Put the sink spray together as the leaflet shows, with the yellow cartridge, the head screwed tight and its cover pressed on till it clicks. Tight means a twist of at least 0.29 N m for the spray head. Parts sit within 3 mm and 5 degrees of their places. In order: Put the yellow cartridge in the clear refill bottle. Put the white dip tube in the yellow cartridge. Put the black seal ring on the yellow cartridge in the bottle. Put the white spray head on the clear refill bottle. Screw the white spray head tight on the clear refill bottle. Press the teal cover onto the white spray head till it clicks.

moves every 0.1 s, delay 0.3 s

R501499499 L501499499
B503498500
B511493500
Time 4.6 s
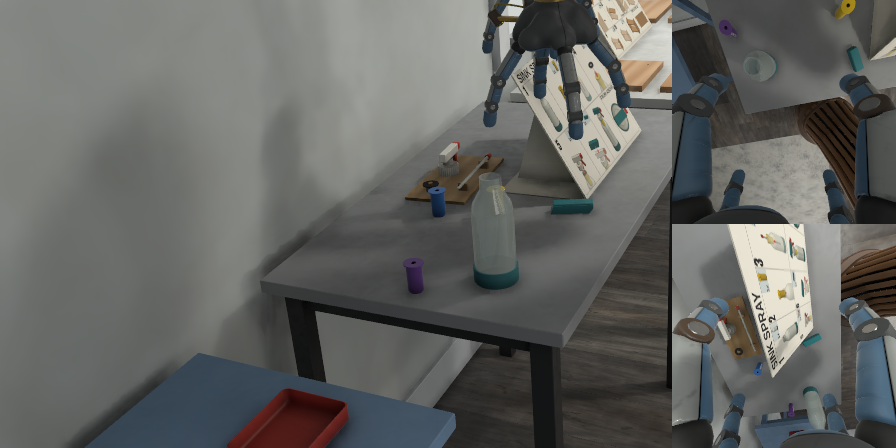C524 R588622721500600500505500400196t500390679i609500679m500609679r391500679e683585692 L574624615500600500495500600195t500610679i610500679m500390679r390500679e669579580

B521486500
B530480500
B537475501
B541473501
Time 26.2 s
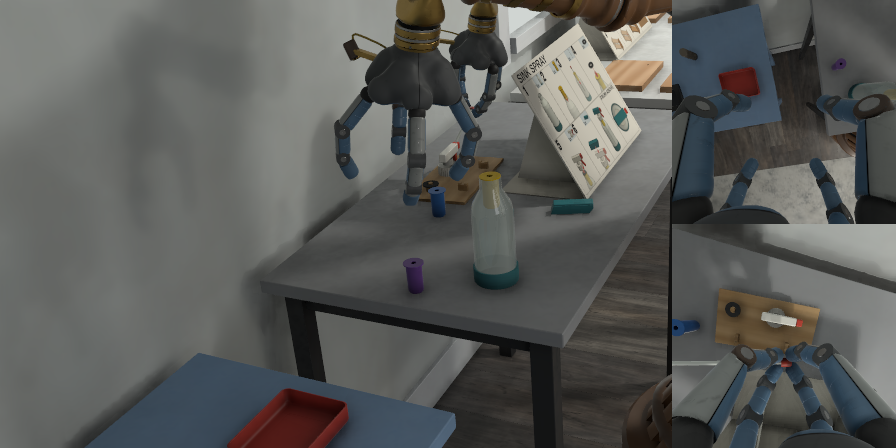C524 R553661747481598511586511550013t500485679i517500679m500518679r485500679e666586709 L508619554482598511496488599128t500574679i574500679m500426679r427500679e617572579

R489477477507486512500
R490479477507486512500
R491480476507487512500
R492481476507487512500
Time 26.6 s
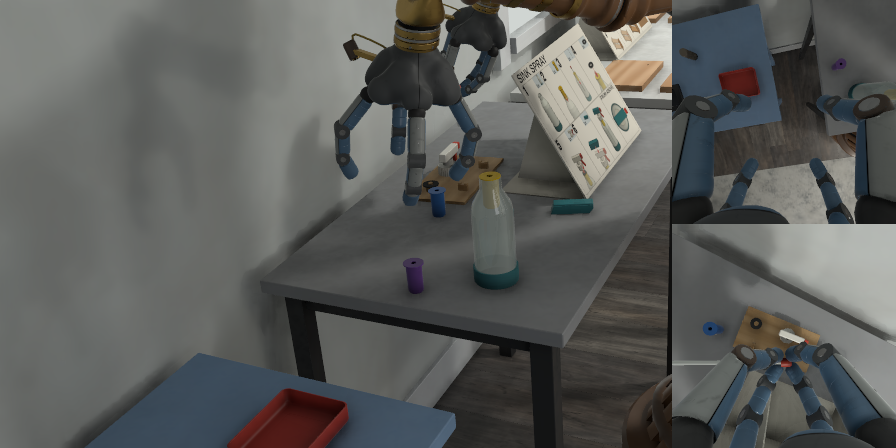C524 R546646738463592516572517567013t500485679i517499678m500517678r485500679e675585708 L508619554482598511496488599128t500574679i574500679m500426679r427500679e617572579

R493481476507487512500
R494481476507487512500
R495483475507486511500
R495483475507486511500i489502494r512498494
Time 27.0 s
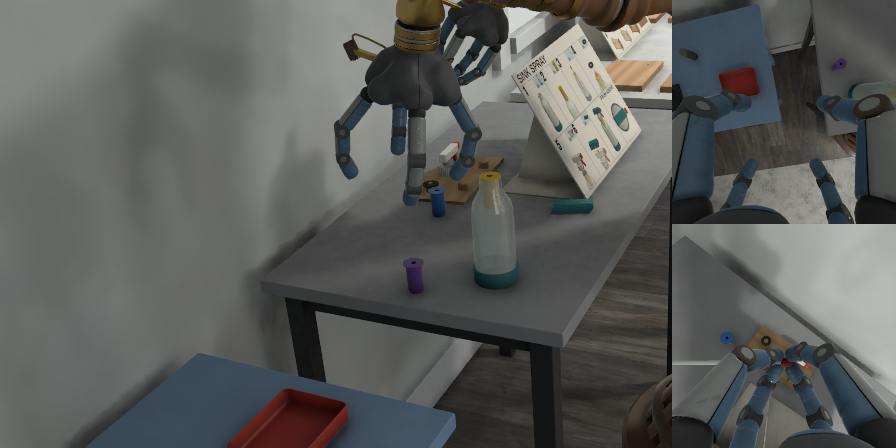C524 R540637727445582516553519583013t500485679i517499678m500517678r485500679e683584709 L508619554482598511496488599128t500574679i574500679m500426679r427500679e617572579

R496486474506487512500
R498488474506487512500
R499490474507487512500
R499490474507487512500
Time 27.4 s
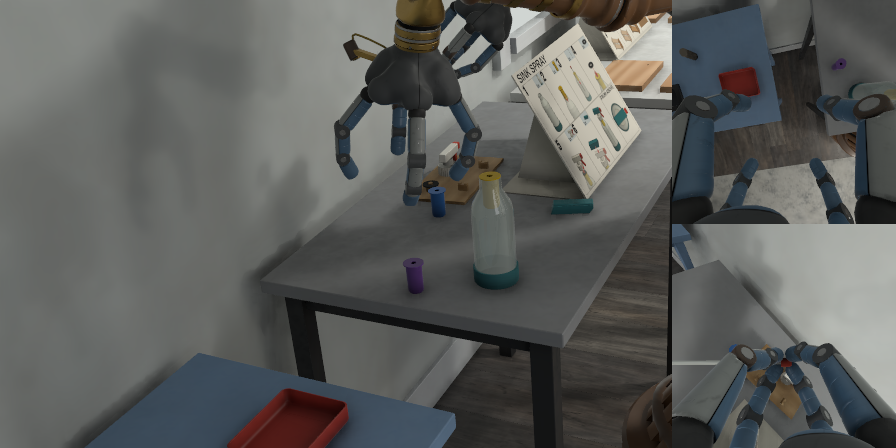C524 R536628716430570512532516593013t500485679i517500678m500517678r485500679e691582710 L508619554482598511496488599128t500574679i574500679m500426679r427500679e617572579

R500491473507486512500
R501491473507487512500
R502492472507487511500
R502491471507486511500m502489494
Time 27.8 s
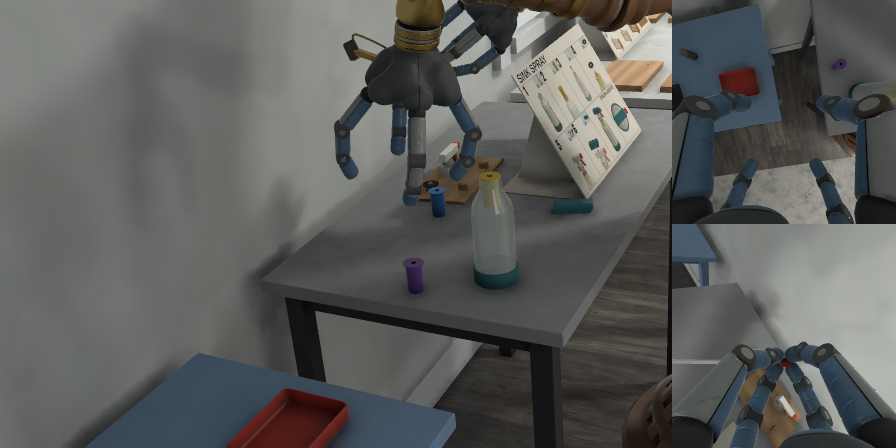C524 R534623704417556504511509599013t500485679i517500678m500517678r485500679e697580713 L508619554482598511496488599128t500574679i574500679m500426679r427500679e617572579

R503490471506486512500
R504491471506487512500
R505491471507487511500
R506490470507487511500
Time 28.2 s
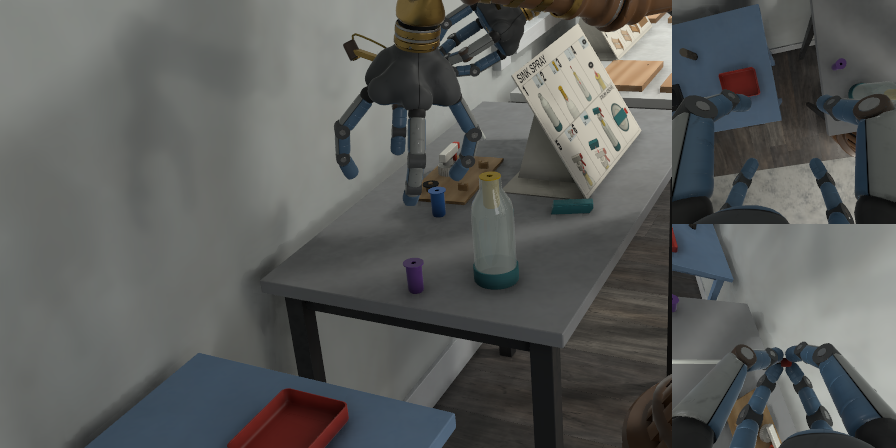C524 R534619691409541492489497599013t500485679i517500678m500517678r485500679e700579717 L508619554482598511496488599128t500574679i574500679m500426679r427500679e617572579

R506491469506486511500
R507491469507486512500
R508490468507487512500
R509491468507487511500
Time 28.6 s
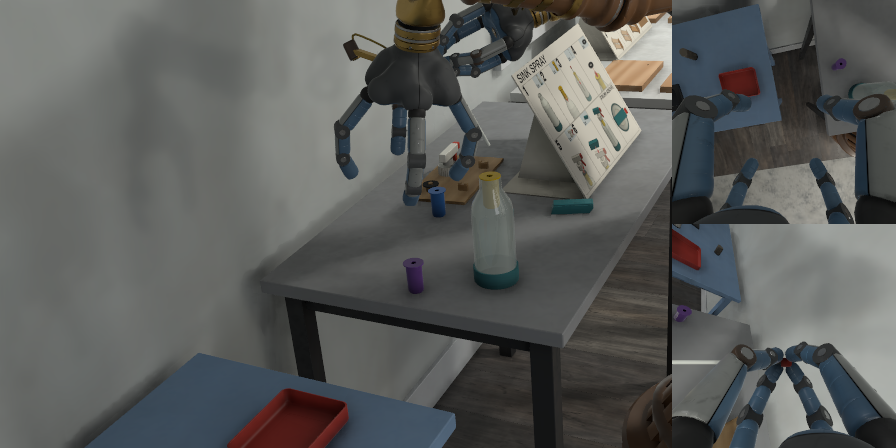C524 R535614677407528477472482594013t500485679i517500678m500517678r485500679e700578722 L508619554482598511496488599128t500574679i574500679m500426679r427500679e617572579

R509490467507486511500
R511490466506486511500
R512491466506486511500
R512490466507487511500i491503495m503490495r510498494
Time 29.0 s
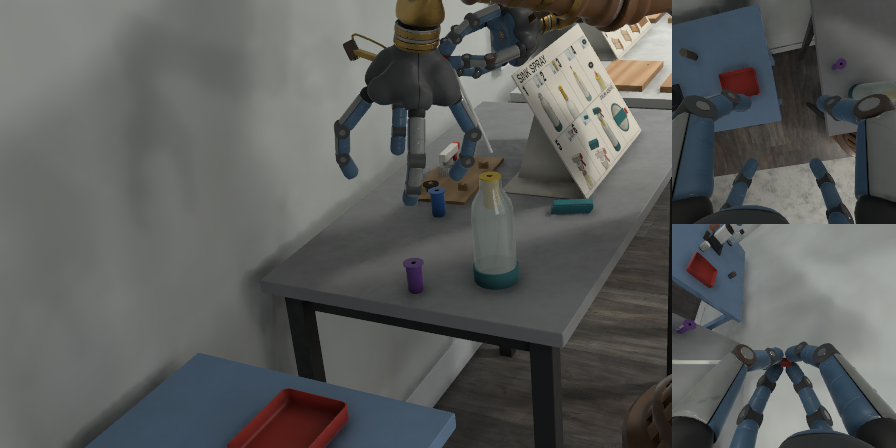C524 R537610662409516461458466584013t500485679i517500678m500517678r485500679e695578730 L508619554482598511496488599128t500574679i574500679m500426679r427500679e617572579

R513489465507487511500i490503495m503489495r511498494
R514490464507486511500t500509495i489503494m502489494r512498493
R514491465507487511500
R514491467506488510500m502488493
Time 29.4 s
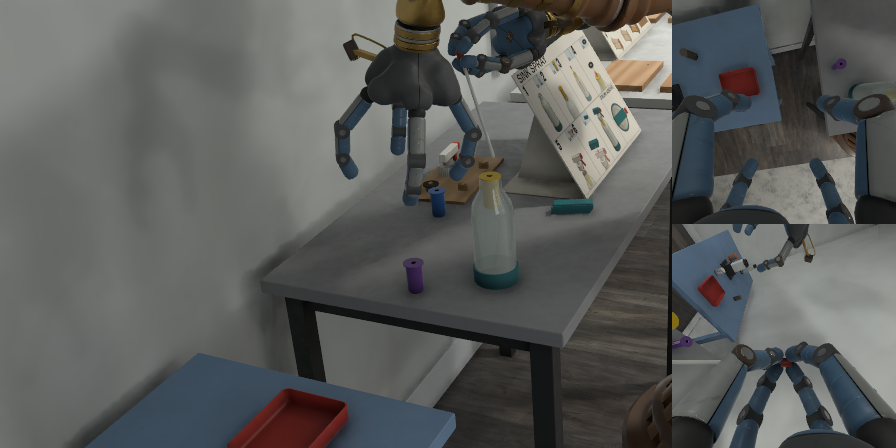C524 R541605646417506444449450570013t500485679i517500679m500517678r485500679e687579739 L508619554482598511496488599128t500574679i574500679m500426679r427500679e617572579

R512492473505490508500e476500507
R510494481504492506500t500507496i490502495m502490495r510497495e482500505
R506497490502495503500t500506497i491502496m502491496r508497496e488500504
Ri492502496m502492496e493500502
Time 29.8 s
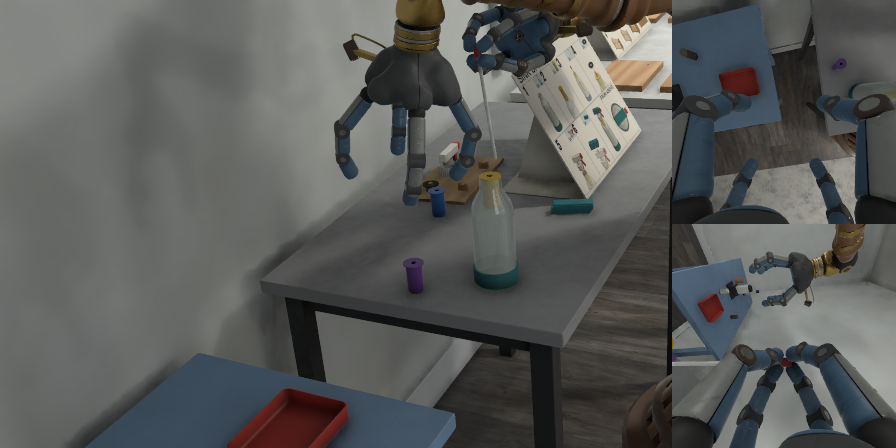C524 R547601629429501430447434553013t500486679i517500679m500518679r485500679e676579744 L508619554482598511496488599128t500574679i574500679m500426679r427500679e617572579

R502499501
hold
hold
hold
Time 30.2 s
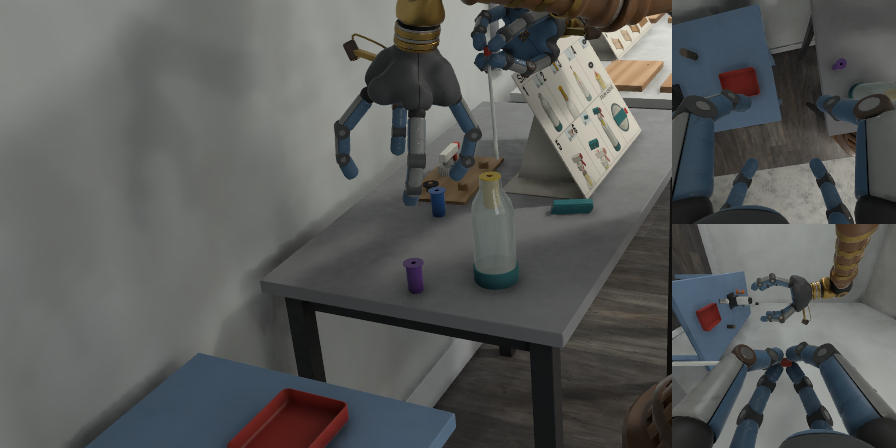C524 R549600623434500425446430547013t500485679i517500679m500518679r485500679e671579746 L508619554482598511496488599128t500574679i574500679m500426679r427500679e617572579

hold
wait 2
R500501499500500501500
R499503497
R497504495499500501500
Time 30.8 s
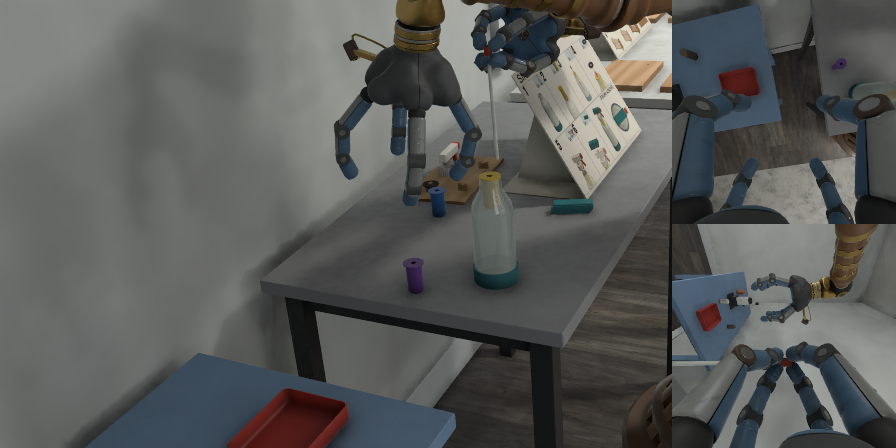C524 R549600624434500424446430547013t500485679i517500679m500518679r485500679e671579746 L508619554482598511496488599128t500574679i574500679m500426679r427500679e617572579

R495506494
R496508494499500501500
R498508496
R500508498
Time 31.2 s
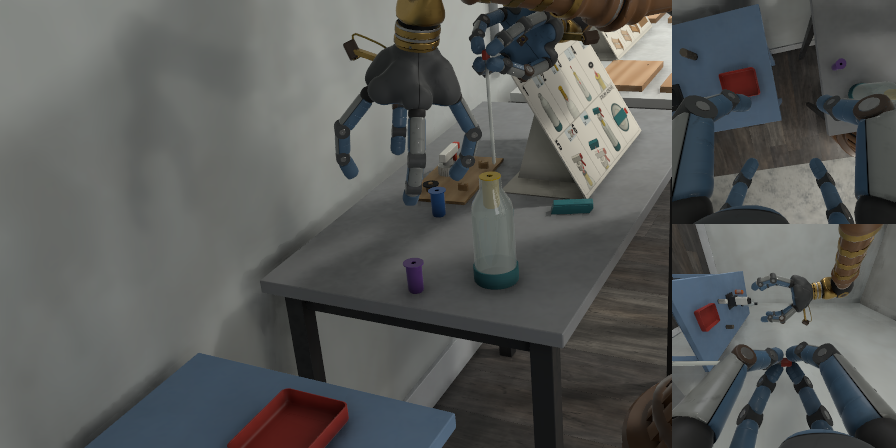C524 R548601622435498424447429547013t500485679i517500679m500518679r485500679e671580743 L508619554482598511496488599128t500574679i574500679m500426679r427500679e617572579

R501507500
R501505501
R502504501
hold
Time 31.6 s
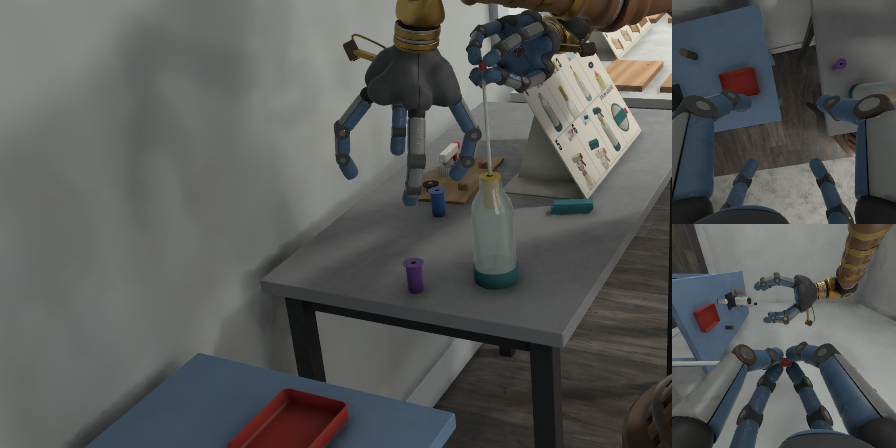C524 R546605620435497424448429548013t500485679i517500679m500518679r485500679e670581739 L508619554482598511496488599128t500574679i574500679m500426679r427500679e617572579

hold
hold
R501499500
R501500500
R501504500
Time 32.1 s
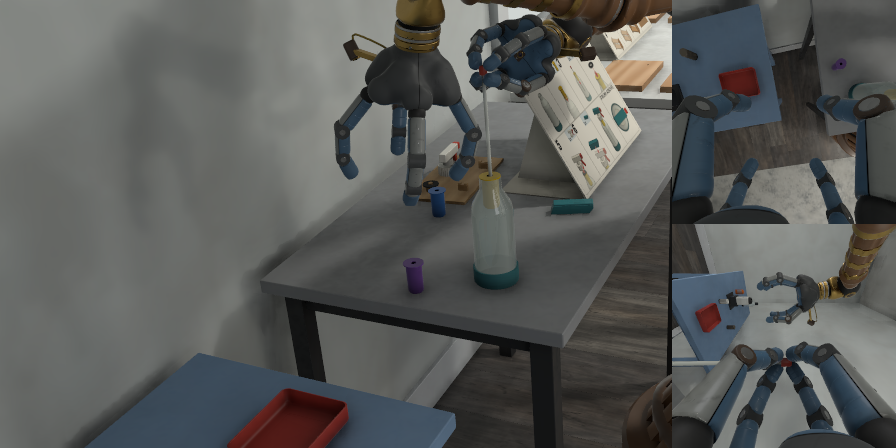C524 R547607620435498424448429547013t500485679i517500679m500518679r485500679e671581738 L508619554482598511496488599128t500574679i574500679m500426679r427500679e617572579

R502510500
R502519501
R501528501
R501534501
R501537500
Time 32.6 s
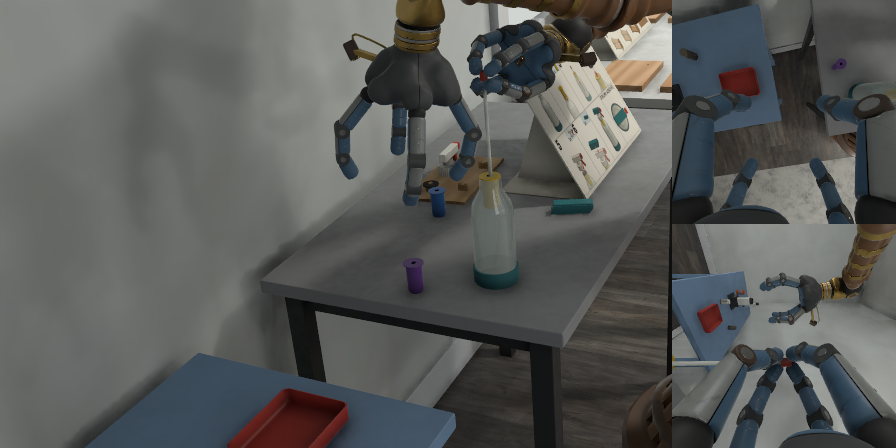C524 R547610620435497424448429548013t500485679i517500679m500518679r485500679e671582737 L508619554482598511496488599128t500574679i574500679m500426679r427500679e617572579

R501539500
R501537500
R502535501
R502532501i491503495m502491495r507497496
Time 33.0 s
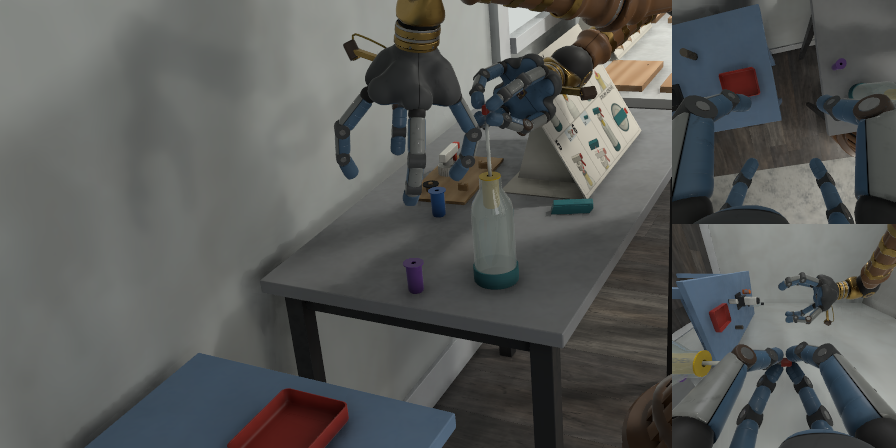C524 R546626620435497424448429548013t500485679i517500679m500518679r485500679e670583730 L508619554482598511496488599128t500574679i574500679m500426679r427500679e617572579

R501525500
R501518500
R501511501
R501506501
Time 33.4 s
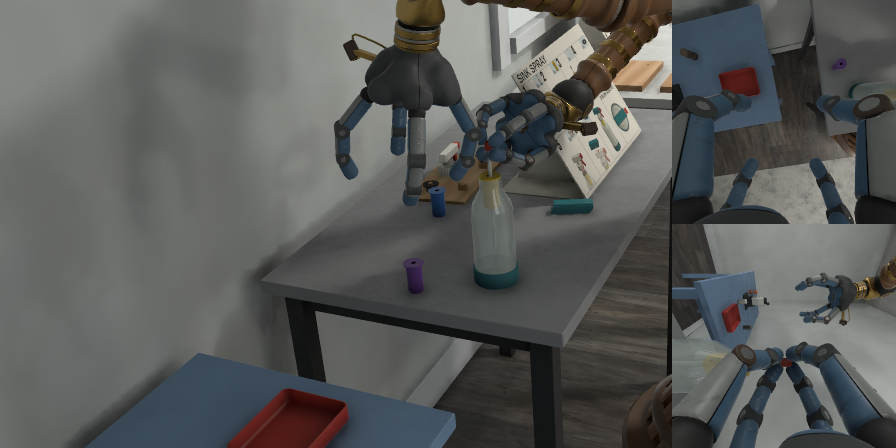C524 R547641620435497424448429548013t500485679i517500679m500518679r485500679e666585721 L508619554482598511496488599128t500574679i574500679m500426679r427500679e617572579

R501502500
hold
Ri490503495m503490495r509497495
Rt500508496i489502494m503488494r510497495
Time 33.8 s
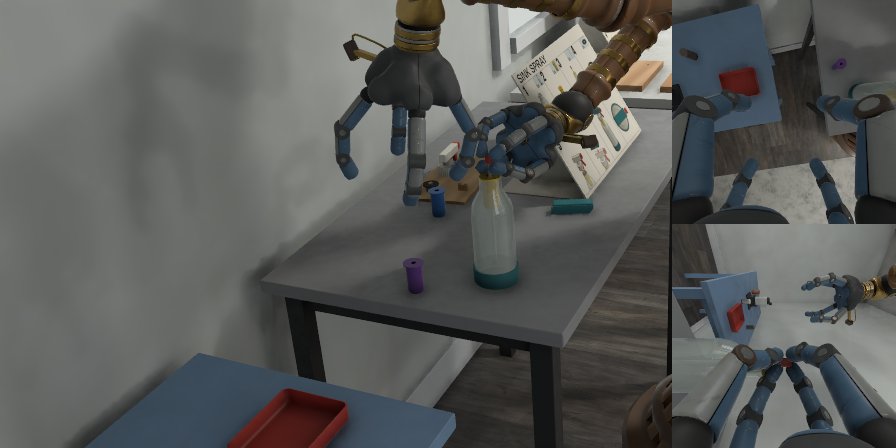C524 R546645620435497424448429548013t500485679i517500679m500518679r485500679e664585718 L508619554482598511496488599128t500574679i574500679m500426679r427500679e617572579

Rt500506497i491502496m502491496r508498496
R502499501t500502499i497501499m500497499r503499499
R502498501t500499500i501500500m500501500r499500500
Rt500498500r498499500
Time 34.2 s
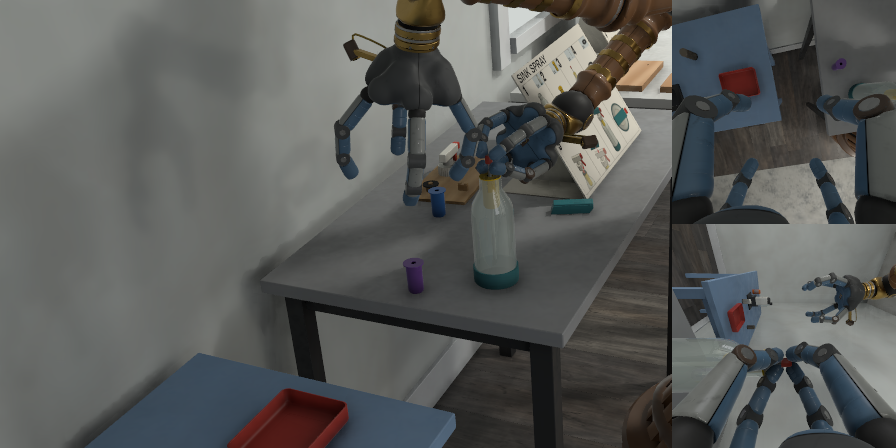C524 R546646620435498424448429547013t500486679i517500679m500518679r485501679e664585718 L508619554482598511496488599128t500574679i574500679m500426679r427500679e617572579

R501497500t500498499i502500499m500502499r498499499
Rt500497500i502500500m500502500r497499500
Rt500493500i506500500m500506500r493500500
Rt500488500i511500500m500511500r489500500
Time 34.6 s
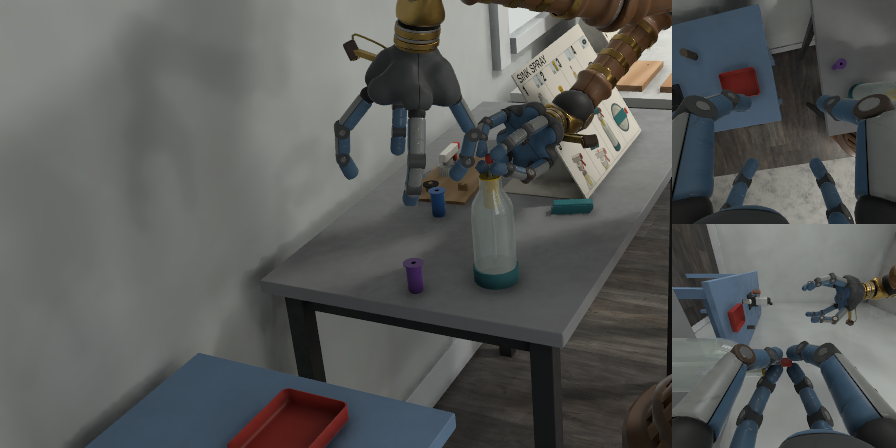C524 R547645620435498424448429547016t500484679i519500679m500520679r483501679e664585718 L508619554482598511496488599128t500574679i574500679m500426679r427500679e617572579

R501498501t500487500i513500500m500513500r484500500
R503495504i509500500m500509500r484499500
R506491507t500494500m500504500r491499500
R511487513t500498500r499500500
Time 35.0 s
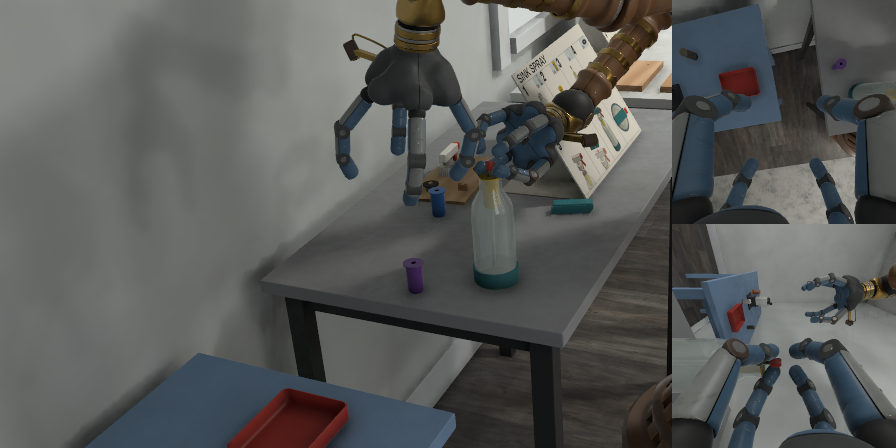C524 R547645620435498424448429547033t500474679i526500678m500527678r476501678e664585718 L508619554482598511496488599128t500574679i574500679m500426679r427500679e617572579

R515484518
R515483522499502499500
R513485524499504497500
R507491525498506494500
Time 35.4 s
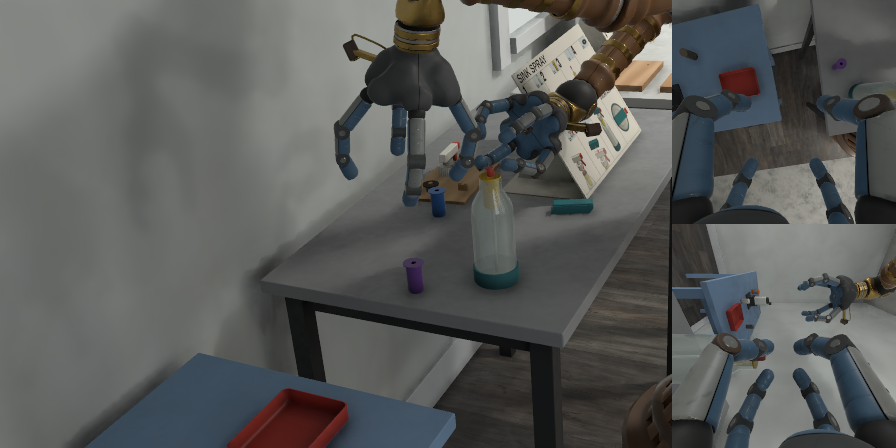C524 R550641624435498424448429547047t500467679i533500679m500533679r465500678e668584723 L508619554482598511496488599128t500574679i574500679m500426679r427500679e617572579

R501496524497509490500
R496499523497511488500
R494501523497512487500
R494502523497512487500
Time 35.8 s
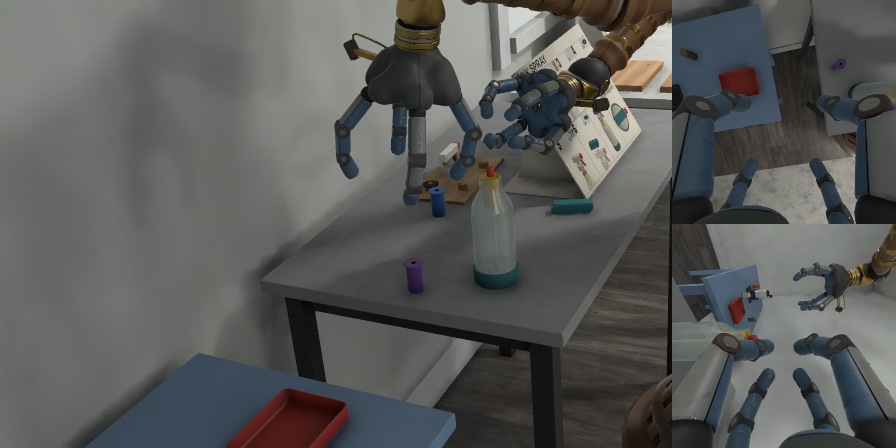C524 R554636635429502430446434553047t500467679i533500679m500533678r467500678e678582734 L508619554482598511496488599128t500574679i574500679m500426679r427500679e617572579

R494502523497512487500
R493502524497513487500
R493501523497513487500
R493501523497512486500
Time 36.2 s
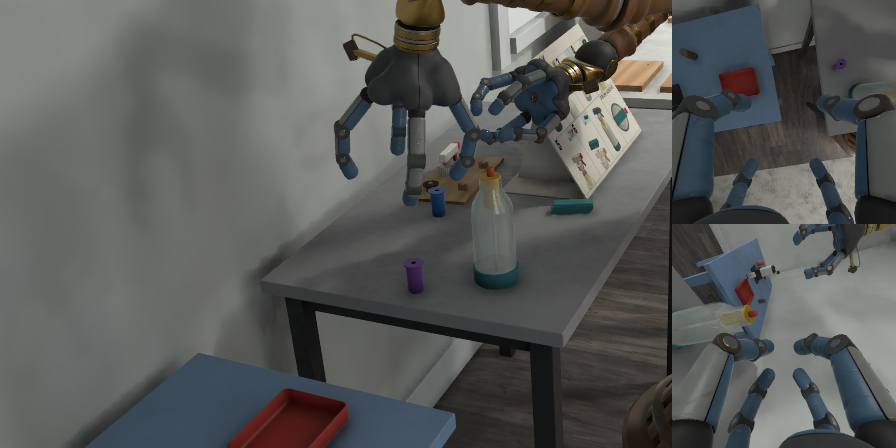C524 R551637646419514443445449565047t500467679i533500679m500533678r467500678e686580735 L508619554482598511496488599128t500574679i574500679m500426679r427500679e617572579

R492501523497512486500
R492501523498513487500
R492501524498513487500
R493501524497512486500
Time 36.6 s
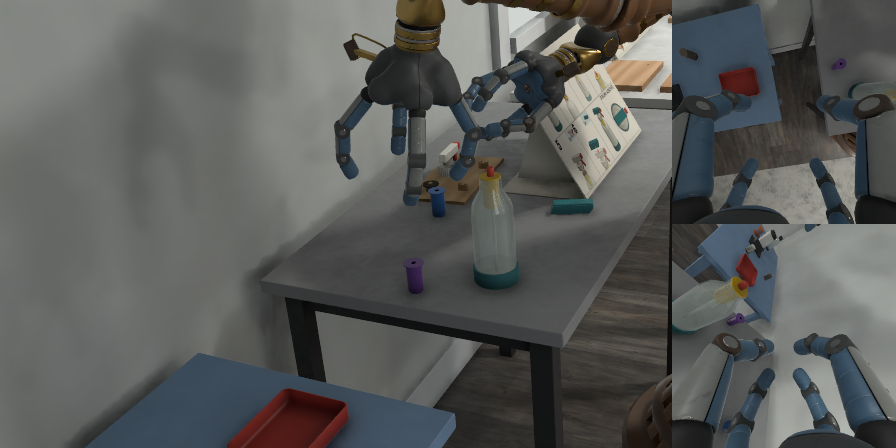C524 R547638657414529457449464578047t500467679i533500679m500533678r467500678e694579730 L508619554482598511496488599128t500574679i574500679m500426679r427500679e617572579

R493501523497512486500
R492501524497513486500
R491501524498513486500
R491501524498512487500
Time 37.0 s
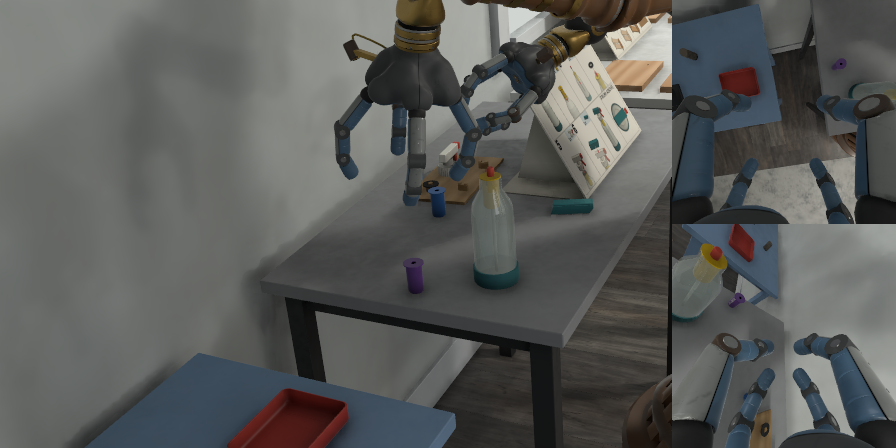C524 R544640667416545471458478588047t500467679i533500679m500533678r467500678e699579721 L508619554482598511496488599128t500574679i574500679m500426679r427500679e617572579

R491502524497512487500
R492502523497512486500
R491502523497513486500
R491504524498513486500
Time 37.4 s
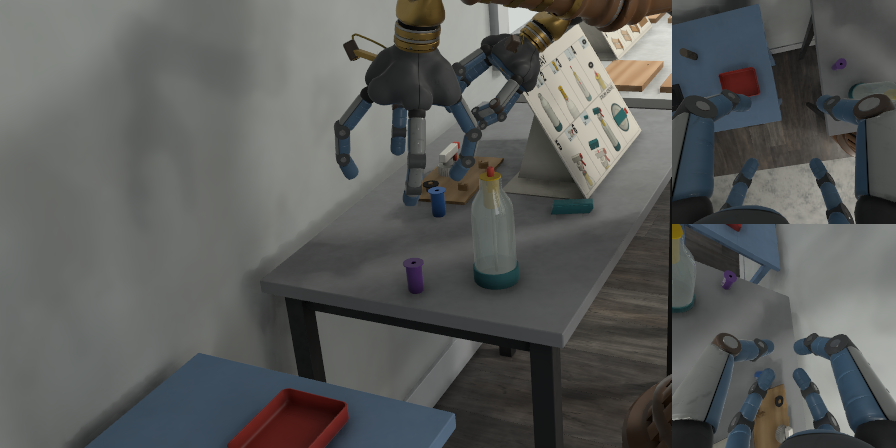C524 R541641679422561484472490596047t500467679i533500679m500533678r467500678e697580712 L508619554482598511496488599128t500574679i574500679m500426679r427500679e617572579

R491506525498512486500
R491507524497512486500
R491508524497512486500
R491510524497512486500
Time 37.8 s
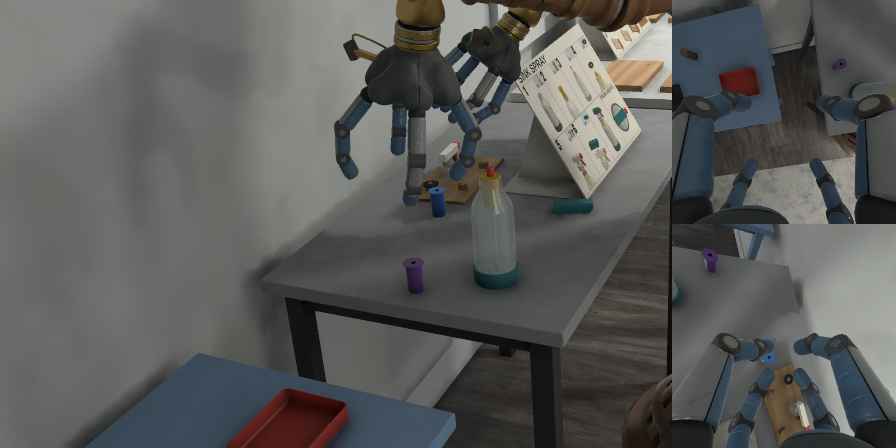C524 R537644689435575495490499600047t500467679i533500679m500533678r467500678e688583708 L508619554482598511496488599128t500574679i574500679m500426679r427500679e617572579

R491512524497512485500
R491512524497512485500
R491513525498512486500
R491515525498512486500
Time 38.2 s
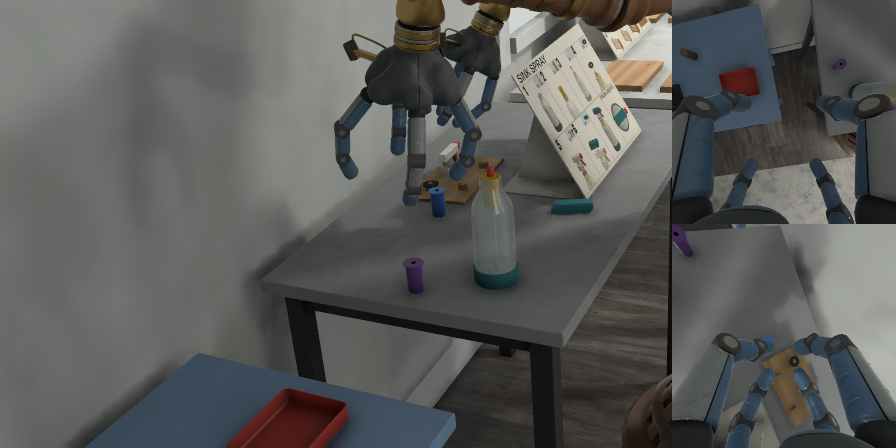C524 R534649700452587500509504599047t500467679i533500679m500533678r467500678e674585707 L508619554482598511496488599128t500574679i574500679m500426679r427500679e617572579

R491516524497512486500
R491516524497513486500
R491516524497512486500
R491515523497511487500
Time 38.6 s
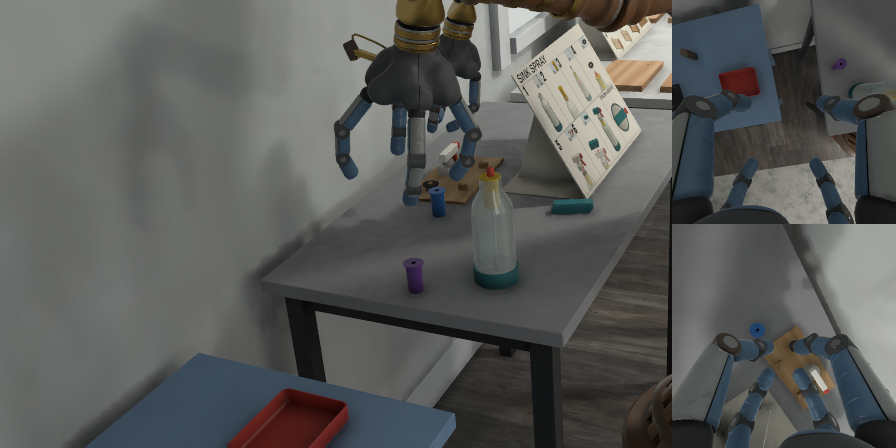C524 R530656711472596503528505596047t500467679i533500679m500533678r467500678e657586707 L508619554482598511496488599128t500574679i574500679m500426679r427500679e617572579

R492514522498510489500
R495510516499508492500
R498505509499505494500
R500501504
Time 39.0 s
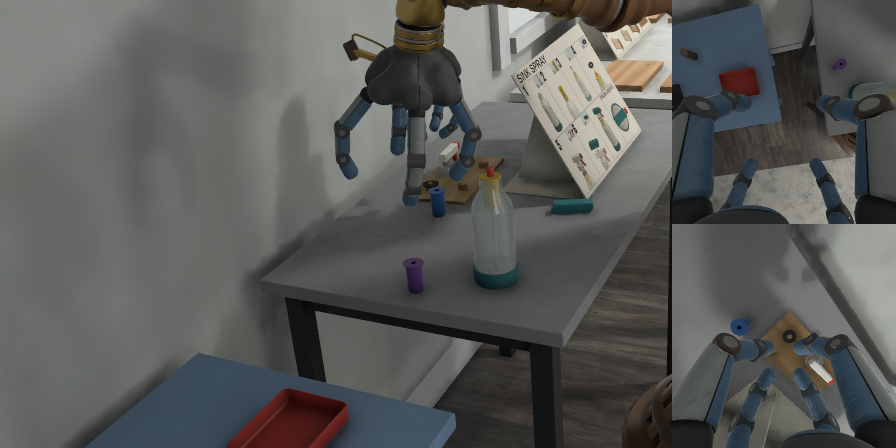C524 R527664722492600501546502589047t500467679i533500679m500533678r467500678e638583710 L508619554482598511496488599128t500574679i574500679m500426679r427500679e617572579

hold
hold
hold
R501507500
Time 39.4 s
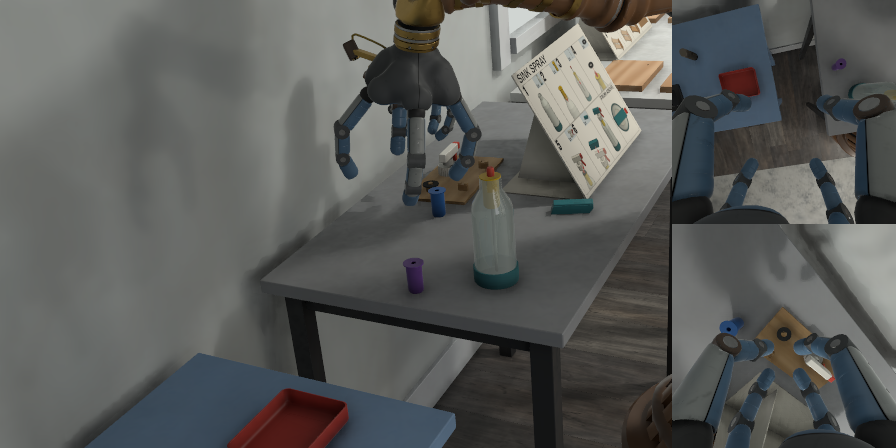C524 R526666726500600500552500586047t500467679i533500679m500533678r467500678e629580712 L508619554482598511496488599128t500574679i574500679m500426679r427500679e617572579

R501515500
R501525501
R501533501
R502538500
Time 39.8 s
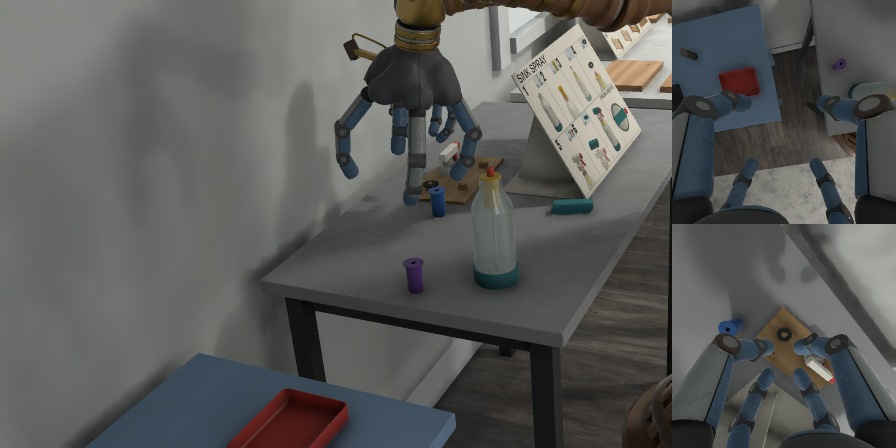C524 R526669725500600500551500586047t500467679i533500679m500533678r467500678e629580712 L508619554482598511496488599128t500574679i574500679m500426679r427500679e617572579

R501538500
R502533500
R501525500
R502516500
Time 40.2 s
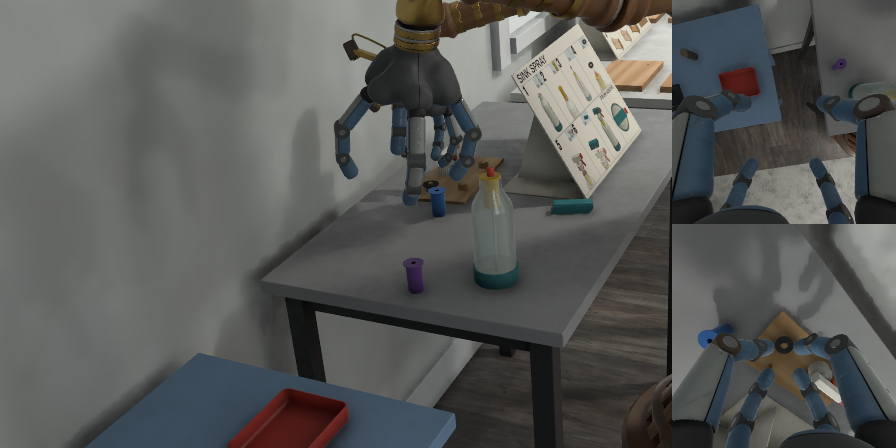C524 R526684726500600500552500586047t500467679i533500679m500533678r467500678e625579712 L508619554482598511496488599128t500574679i574500679m500426679r427500679e617572579

R501508500
R502504500
R501500500
hold
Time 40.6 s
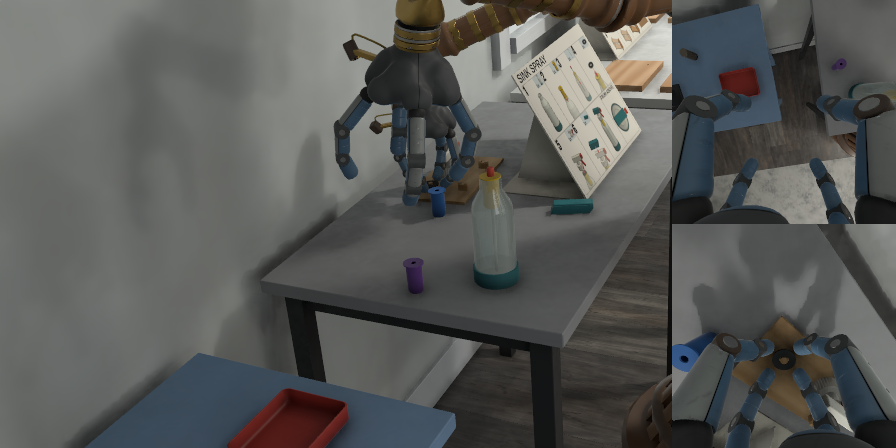C524 R526694726500600500552500586047t500467679i533500679m500533678r467500678e619577713 L508619554482598511496488599128t500574679i574500679m500426679r427500679e617572579

hold
Rt500503500i498500500m500498500r502500500
Rt500505500i496500500m500496500r504500500
Rt500505500i496500500
Rt500505500i496500500m500496500r504500500
Rt500505500i495500500m500496500r504500500
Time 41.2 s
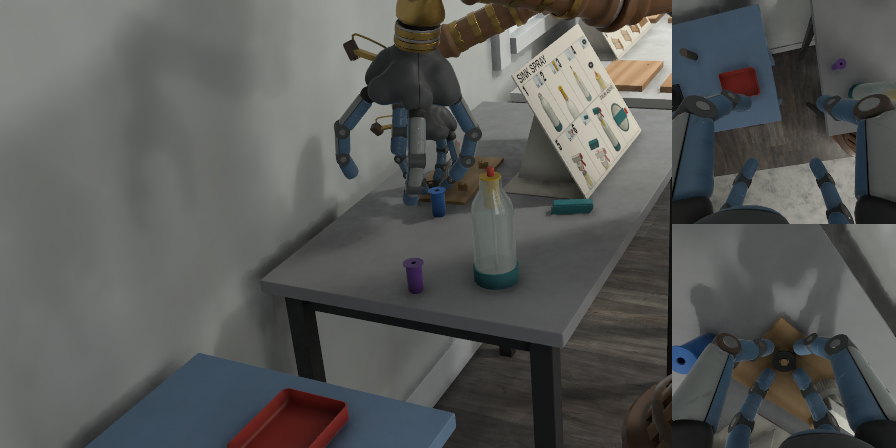C524 R526695726500600500551500586046t500467679i533500679m500533678r467500678e619576713 L508619554482598511496488599128t500574679i574500679m500426679r427500679e617572579

Rt500505500m500496500r504500500
Rt500505500i495500500m500495500r504500500
Rt500499500i500501500m500501500r504500500
Rt500503498i497500498m500496498r502500499
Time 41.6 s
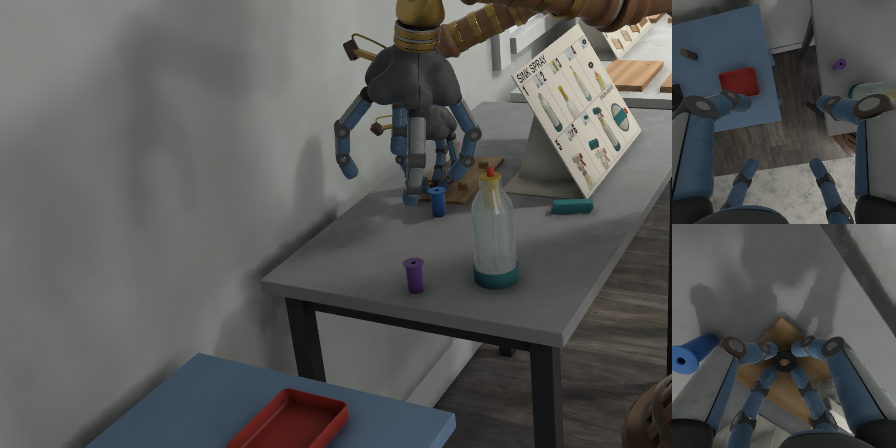C524 R526695726500600500551500586035t500474679i528500679m500528679r472500679e619576713 L508619554482598511496488599128t500574679i574500679m500426679r427500679e617572579

Rt500504498i495500497m500494497r504500498
Rr503500498
hold
hold
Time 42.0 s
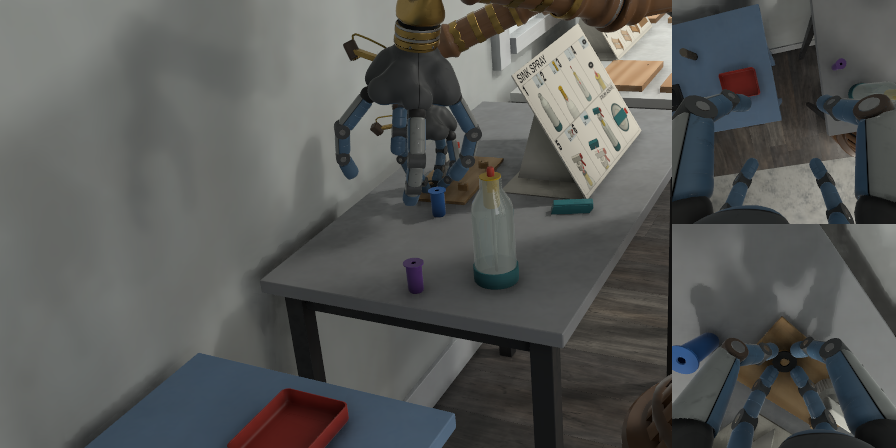C524 R526695726500600500551500586033t500475679i526500679m500528679r474500679e619576713 L508619554482598511496488599128t500574679i574500679m500426679r427500679e617572579

R501496500
R501492500
R501484499
R502477497500499500500
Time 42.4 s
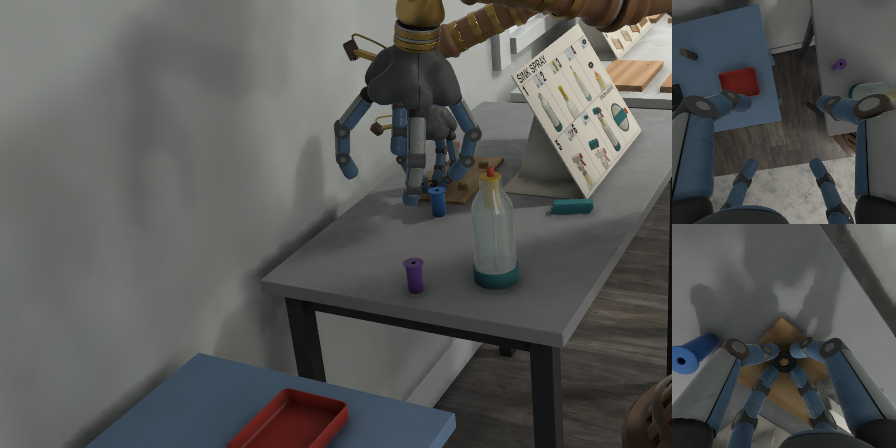C524 R526695726500600500551500586032t500476679i526500679m500527679r474500679e619576713 L508619554482598511496488599128t500574679i574500679m500426679r427500679e617572579

R503471491500497500500
R505469482500493499500
R506469470500489499500
R508472461500486500500
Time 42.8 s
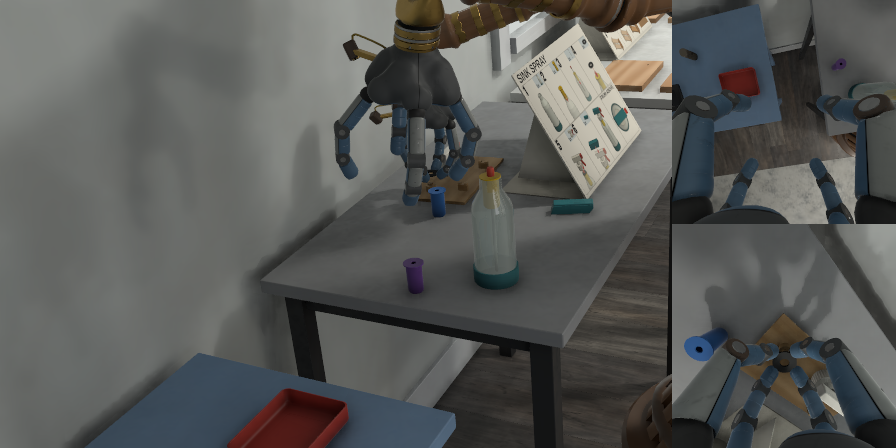C524 R526687725499600500550500586032t500476679i526500678m500527679r474500679e623578712 L508619554482598511496488599128t500574679i574500679m500426679r427500679e617572579

R510474457500484500500
R511474455500483499500
R511474454499482499500
R510474454499482499500
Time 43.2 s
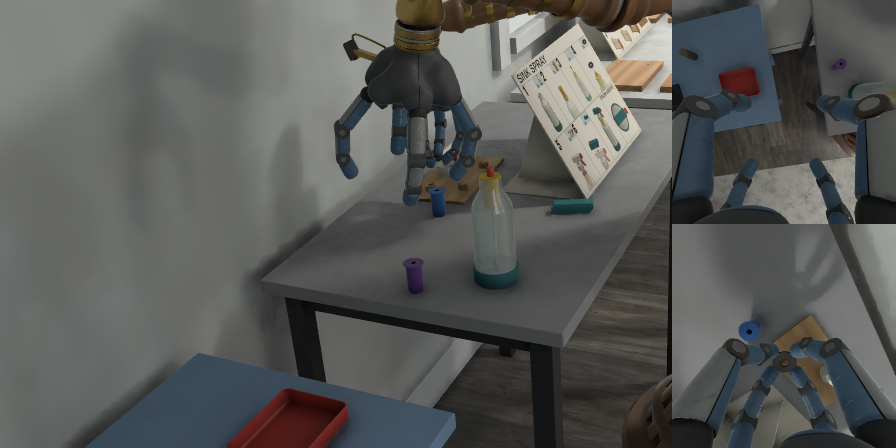C524 R529674711499600500534500594032t500476679i526500678m500527679r474500679e631581709 L508619554482598511496488599128t500574679i574500679m500426679r427500679e617572579

R510475455500483499500
R510475455500483499500
R510474454499482499500
R510474455499483499500
